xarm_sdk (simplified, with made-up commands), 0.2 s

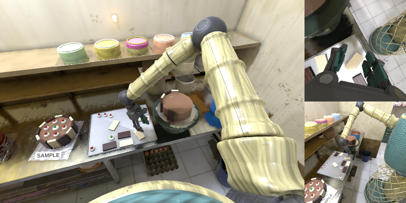R 637 -134 941, -24 -28 -93, -66 75 -6, 54. Base. Camera 128 -28 1641, 69 -23 -69, -32 -95 0
arm.set_servo_cartesian([636.6, -134.4, 940.9, -176.5, -21.5, -139.8])
arm.set_gripper_position(412)
base.move(0.0, 0.0, 0.0)

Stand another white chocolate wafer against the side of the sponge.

arm.set_servo_cartesian([642.6, -125.5, 925.5, -177.3, -15.1, -146.0])
base.move(0.1, 0.0, 0.0)
